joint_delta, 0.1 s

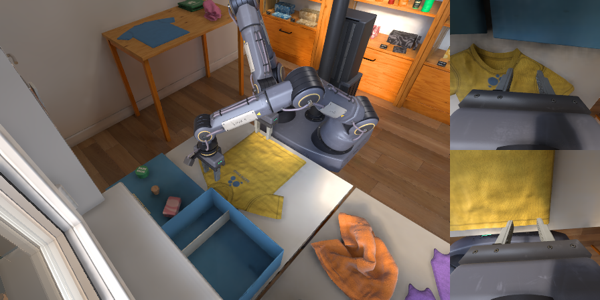R joints -26 18 14 137 -30 43 65, 245 -78 40, 0 0 -100, 0 -100 0, 50. L joints -31 61 0 62 -19 68 40, 539 -73 42, 0 0 -100, 0 -100 0, 50. Torso joints 425. Base. Camera 899 440 814, -45 -53 -72, -72 69 -6

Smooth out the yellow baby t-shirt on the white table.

R494519491507481477520500 L500514499498499487503500 B500500500
